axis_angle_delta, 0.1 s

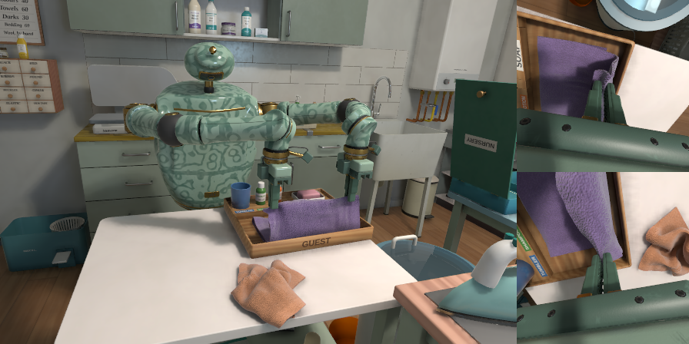R 567 92 130, 1 0 -100, 100 0 1, 4. L 572 331 128, 0 0 -100, 100 0 0, 6. Base. Camera 1315 -214 495, -89 31 -32, 32 95 4

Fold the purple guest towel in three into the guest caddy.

right position: -3.2 0.0 -1.4; rotation: -0.01 1.00 0.03 0.3; gripper: 0.0
left position: -3.2 0.1 -1.3; gripper: 0.7
base: 0.0 0.0 0.0
